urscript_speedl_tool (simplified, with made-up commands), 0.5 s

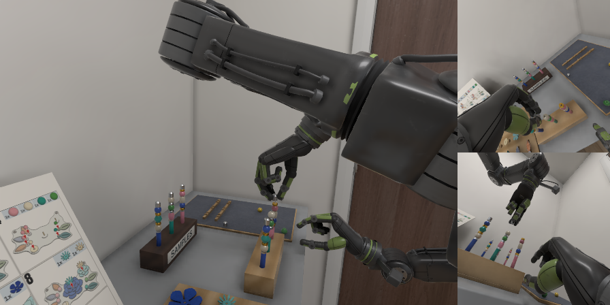R 200 344 650, -94 26 20, -21 -95 23, 15, tips 15 26 125, 15 68 125, 7 43 74, -10 40 66, -22 39 60. L 109 215 585, -1 100 0, 95 0 -30, 4, tips 15 -36 125, 24 -55 125, 6 -57 127, -10 -42 60, -22 -40 55. Base. Camera 404, 1 21 98, 100 -3 0

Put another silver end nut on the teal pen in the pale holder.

right: speedl(in_tool([0.000, 0.000, 0.000, 0.00, 0.00, 0.00]), a=5)
right: rq_move(216)
right: set_thumb([0.000, 0.000, 0.000])
right: set_index([0.000, 0.000, 0.000])
right: set_middle([0.000, 0.000, 0.000])
right: set_ring([0.000, 0.000, 0.000])
right: set_little([0.000, 0.000, 0.000])
left: speedl(in_tool([0.002, 0.000, 0.002, 0.00, 0.00, 0.00]), a=5)
left: rq_move(255)
left: set_thumb([0.000, 0.000, 0.000])
left: set_index([0.000, 0.000, 0.000])
left: set_middle([0.000, 0.000, 0.000])
left: set_ring([0.000, 0.000, 0.000])
left: set_little([0.000, 0.000, 0.000])
set_base([0.000, 0.000, 0.000])
